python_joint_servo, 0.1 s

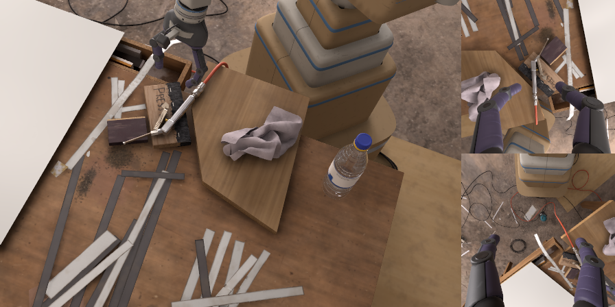R joints 140 -4 -104 90 -72 45 96, 345 -32 242, 0 0 -100, 0 100 0, 126, tips 0 -74 146, 0 74 147. L joints 113 -19 122 26 80 38 23, 583 190 175, 22 14 -97, 53 -85 0, 58, tips 0 38 146, 0 -37 147. Torso joints 342. Camera 892 851 1203, -29 -38 -88, -90 42 11
right.servo_j([2.436, -0.078, -1.816, 1.563, -1.257, 0.778, 1.669])
right.gripper.move(0.126)
right.move_thumb(0.000, -0.074, 0.146)
right.move_index(0.000, 0.074, 0.147)
left.servo_j([1.979, -0.335, 2.136, 0.448, 1.388, 0.656, 0.402])
left.gripper.move(0.058)
left.move_thumb(0.000, 0.038, 0.146)
left.move_index(0.000, -0.037, 0.147)
torso.move(0.342)

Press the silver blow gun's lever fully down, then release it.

right.servo_j([2.371, -0.077, -1.702, 1.522, -1.417, 0.711, 1.607])
left.servo_j([1.979, -0.328, 2.091, 0.410, 1.428, 0.621, 0.444])
left.move_thumb(0.000, 0.038, 0.147)
torso.move(0.327)
